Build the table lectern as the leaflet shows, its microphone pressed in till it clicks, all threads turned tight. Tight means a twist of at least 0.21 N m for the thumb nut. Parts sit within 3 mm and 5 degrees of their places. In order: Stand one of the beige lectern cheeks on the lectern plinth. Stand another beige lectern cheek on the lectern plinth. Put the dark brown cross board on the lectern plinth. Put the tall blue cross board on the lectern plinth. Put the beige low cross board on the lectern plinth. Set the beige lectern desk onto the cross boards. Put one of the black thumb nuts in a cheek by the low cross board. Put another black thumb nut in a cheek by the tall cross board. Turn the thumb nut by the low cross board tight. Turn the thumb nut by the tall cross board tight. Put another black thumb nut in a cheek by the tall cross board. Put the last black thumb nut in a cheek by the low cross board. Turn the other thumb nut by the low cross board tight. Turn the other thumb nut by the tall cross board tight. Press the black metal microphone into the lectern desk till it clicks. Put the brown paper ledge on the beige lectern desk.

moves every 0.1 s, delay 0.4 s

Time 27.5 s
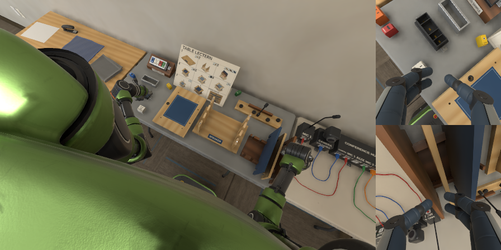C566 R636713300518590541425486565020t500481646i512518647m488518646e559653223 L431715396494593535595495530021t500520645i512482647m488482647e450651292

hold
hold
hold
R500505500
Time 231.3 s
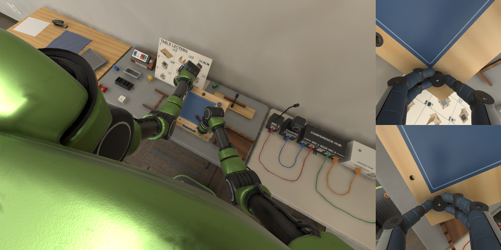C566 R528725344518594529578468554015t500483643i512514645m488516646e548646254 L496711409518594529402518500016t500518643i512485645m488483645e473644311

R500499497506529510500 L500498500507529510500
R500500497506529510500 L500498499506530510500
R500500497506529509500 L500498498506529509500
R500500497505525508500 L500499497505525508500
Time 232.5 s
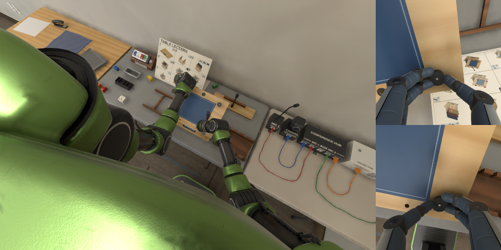C566 R528725344517594530597489479014t500483643i512514645m488517646e550650241 L496711409517594530430490571015t500516643i512484646m488486645e469649299

L499499497505525508500
L499500497504518506500
hold
L498500497501504501500
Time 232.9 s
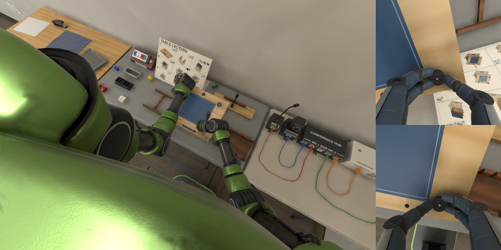C566 R528725344517594530597489479014t500483643i512514645m488516646e550650241 L497710409517594530443485581015t500517643i512484646m488486645e468649297

hold
hold
hold
R500500496503512503500 Li500529485
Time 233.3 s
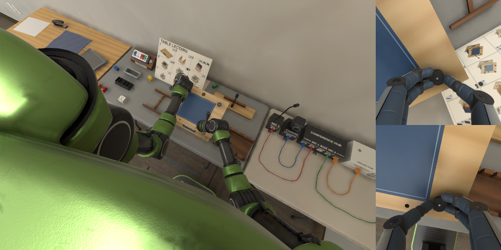C566 R528725344517594530597489479014t500483643i512514645m488516646e550650241 L497710409517594530457480588015t500517643i512483646m488487645e467650295

R500500496504521506500
R500500496504520506500
hold
hold
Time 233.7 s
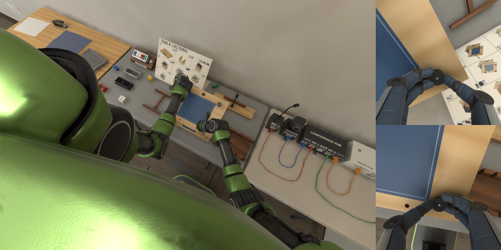C566 R528725344517594530596490476014t500483643i512514645m488516646e550650240 L497710409517594530457480588015t500517643i512483646m488487645e467650295

hold
hold
R500499498500500500500 L499498498500500500500
hold
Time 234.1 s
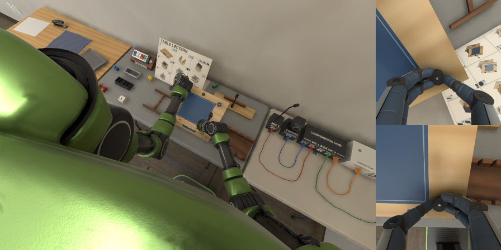C566 R528725344517594529592496460014t500483643i512513645m488516646e550651238 L497710409517594530457480588015t500517643i512483646m488487645e467650295

hold
hold
R500499498500500500500 L500498498500500500500
hold
hold
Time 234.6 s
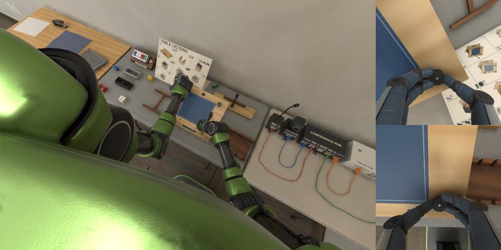C566 R528725344517594529592496460014t500483643i512513645m488516646e550651238 L497710409517594530457480588015t500516643i512483646m488487645e467650296

hold
Rt500523489i500482492m500477489 Lt500477489i500522491m500517492
Rt500507498i500495498m500493498 Lt500493498i500507498m500505498
Rt500499500i500501500m500501500 Lt500501500i500499500m500499500
Rt500498500i500502500m500502500 L499499498t500502500i500498500m500498500
Rt500497500i500503500m500502500 Lt500503500i500498500m500497500
Rt500497500i500503500m500503500 Li500498500m500497500
Rt500497500i500503500 Lt500502500i500498500
